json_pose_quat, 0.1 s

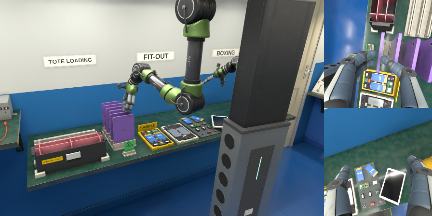R 556 -249 1116, 65 -3 -76, -13 -99 -6, 126, tips 0 -75 146, 12 74 147, -12 74 147. L 404 414 1061, -20 33 -92, 98 16 -15, 11, tips 0 15 145, 12 -13 147, -12 -13 147. Base. Camera -756 682 1542, 86 -36 -37, -37 -93 3
{"right": {"position": [0.556, -0.249, 1.116], "rotation": [0.007, -0.935, 0.070, -0.347], "gripper": 0.126, "thumb": [0.000, -0.075, 0.146], "index": [0.012, 0.074, 0.147], "middle": [-0.012, 0.074, 0.147]}, "left": {"position": [0.404, 0.414, 1.061], "rotation": [0.186, -0.647, -0.737, -0.060], "gripper": 0.011, "thumb": [0.000, 0.015, 0.145], "index": [0.012, -0.013, 0.147], "middle": [-0.012, -0.013, 0.147]}, "base": [0.000, 0.000, 0.000]}

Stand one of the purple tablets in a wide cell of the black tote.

{"right": {"position": [0.556, -0.241, 1.118], "rotation": [0.004, -0.935, 0.069, -0.347]}, "left": {"position": [0.404, 0.422, 1.058], "rotation": [0.183, -0.647, -0.738, -0.057], "thumb": [0.000, 0.014, 0.145]}, "base": [0.000, 0.003, 0.000]}
